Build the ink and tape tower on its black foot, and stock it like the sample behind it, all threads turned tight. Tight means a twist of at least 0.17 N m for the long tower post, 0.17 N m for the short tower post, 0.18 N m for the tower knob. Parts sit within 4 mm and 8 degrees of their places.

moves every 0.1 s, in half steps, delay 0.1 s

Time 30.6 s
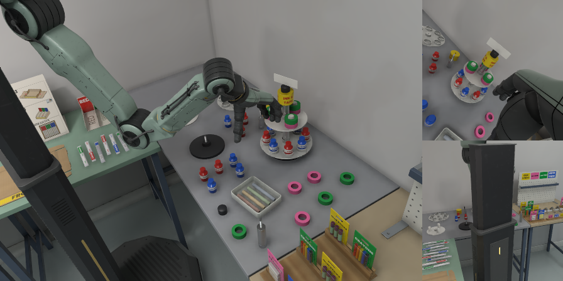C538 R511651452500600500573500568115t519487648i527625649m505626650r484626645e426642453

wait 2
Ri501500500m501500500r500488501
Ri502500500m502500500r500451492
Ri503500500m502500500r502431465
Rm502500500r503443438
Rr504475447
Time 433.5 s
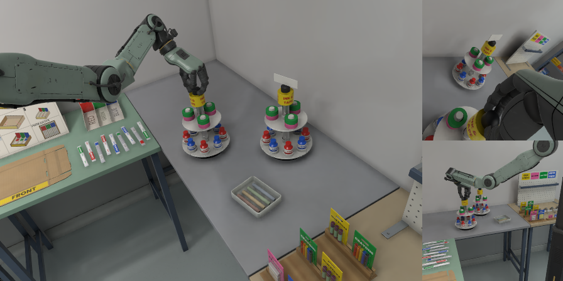C538 R464653522501600500584499446021t512534648i532573649m508576650r487552567e409599454

hold
Rt514525493m499485494
hold
Rt508513497i499495498m500492497
Rt499500500i500499500m501500500
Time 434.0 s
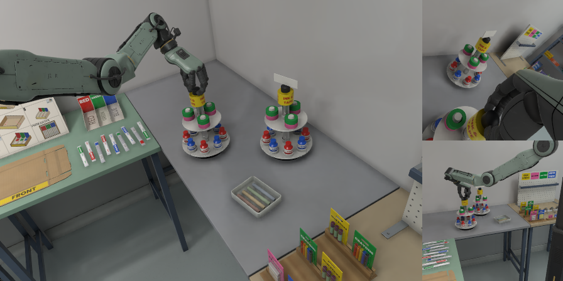C538 R464653522501600500581499442022t513534648i531574649m508576650r487552567e410597455

Ri500501500m500501500
R500500500t500499500
Ri500501500m499500500
Rt501499500i500501500m500501500
Rt501496500i500505500m500505500r500500501
Rt505492500i500511500m500509499r500498505
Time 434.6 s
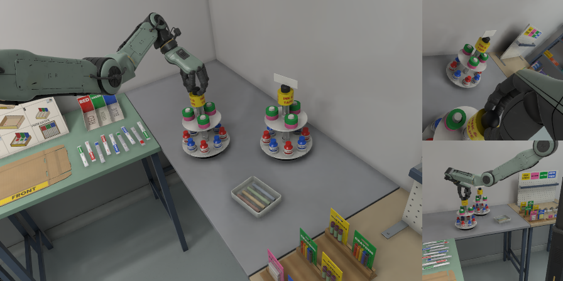C538 R464653522500600500581499441027t512531648i531576650m508579650r487552567e410597456

Rt506494500i499509500m500507499r500499506
Rt505498501m500503500r500499506
Rr500499506
Rr500498505
Rt501500500r500499504
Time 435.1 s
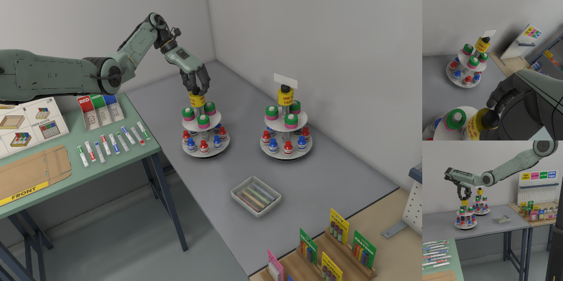C538 R464653522500600500581499441042t518526649i530586650m508587650r487549576e410597456

Rt501500500
hold
hold
R500472500t500496500i500504501m500504500
R500444497502498501500t500493500i500507501m500507500
R496440492502490501500t500490500i500510500m500510500
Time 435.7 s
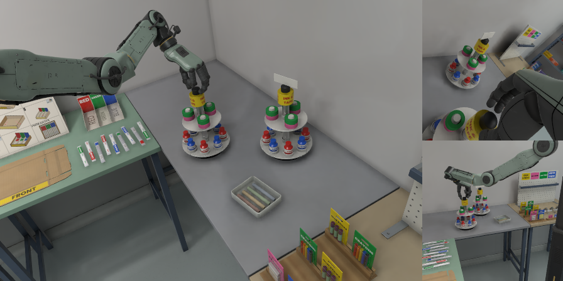C538 R465646522500600500581500442049t519522649i530590650m508590650r487549579e410597455

R490454483499480502500t500489500i500510500m500510500
R486466478497472500500t501489500i500511500m500510500
R486476475498468499500t501491500i500509500m500509500
R484484471500468500500
R485486470500468500500
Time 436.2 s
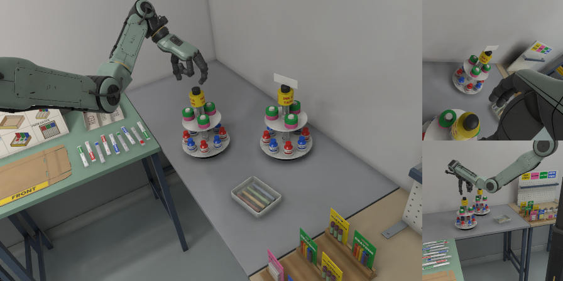C538 R461637517500600500593500464079t520507649i530605650m508605650r487549579e406610447

R485488470500466500500t500499500
R483492468499466502500
R482494467499468502500
R483494468500468500500
R483496468498468499500
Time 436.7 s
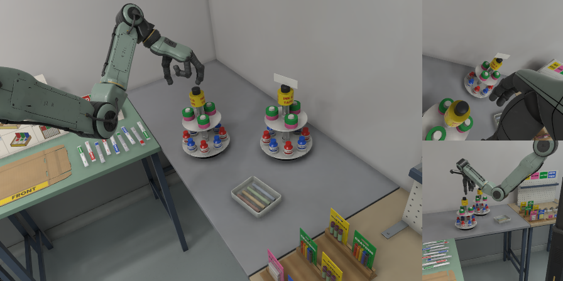C538 R457635509500600500600500492080t520506649i530606650m508606650r487549579e404619437

R483498468498468499500
R482502470500468500500
R485504472500470500500
R492504484499482502500
R498502496
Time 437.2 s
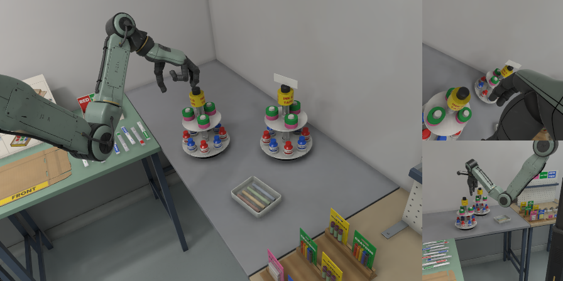C538 R452635501501600500598499521080t520506649i530606650m508606650r487549579e401628426

hold
hold
hold
hold
hold
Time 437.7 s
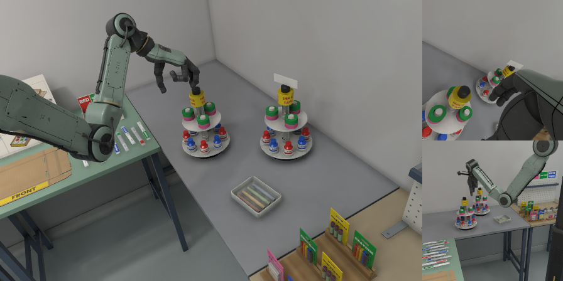C538 R452635501500600500598500521080t520506649i530606650m508606650r487549579e401629425

hold
R500500500
hold
hold
hold
hold
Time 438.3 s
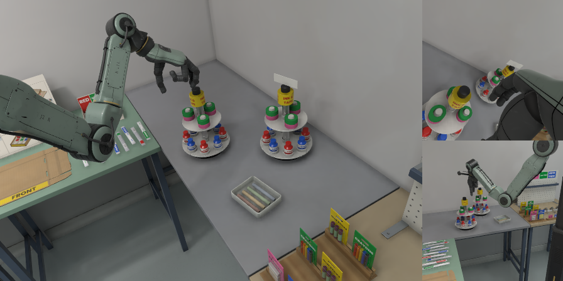C538 R452635501500600500598500521080t520506649i530606650m508606650r487549579e401629425

hold
hold
hold
hold
hold
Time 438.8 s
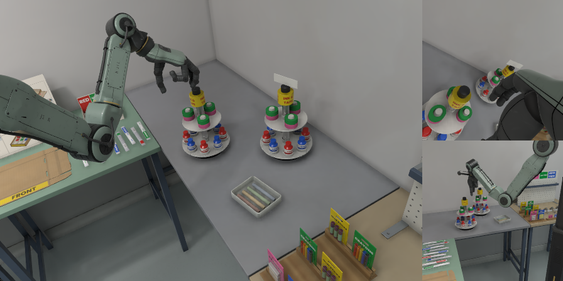C538 R452635501500600500598500521080t520506649i530606650m508606650r487549579e401629425

done
